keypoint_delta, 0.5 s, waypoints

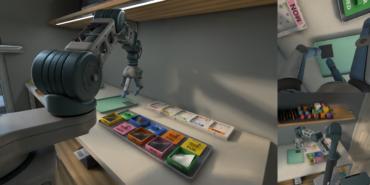R -31 246 825, 0 100 0, -96 0 29, 26, tips 0 -23 157, 124 0 138, 0 23 157, -124 0 138. Base. Camera 1102, 1 28 96, 100 -5 0

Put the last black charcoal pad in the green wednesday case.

R486511535506499503495499497t500500500i501500500m500500500r500500500 B500500500
